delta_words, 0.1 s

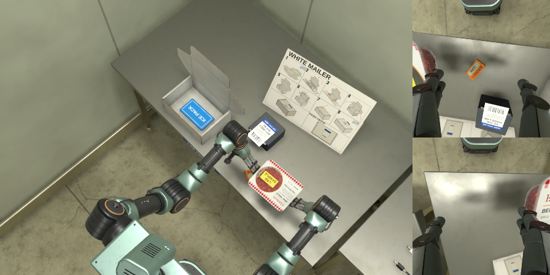R 321 1725 415, -10 99 14, -70 -17 69, 126, tips 0 -75 145, 12 73 147, -12 73 147. L 84 1726 643, 15 99 -9, -71 17 68, 126, tips 0 76 145, 12 -74 147, -12 -74 147. Base. Camera 2672, -3 92 40, 100 4 0

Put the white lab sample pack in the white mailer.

R left 3 up 2 away 3 tipaway 0t500500500i500507498m500510495 L right 3 up 2 near 3 tipaway 0i500491496m500491496 B501502500
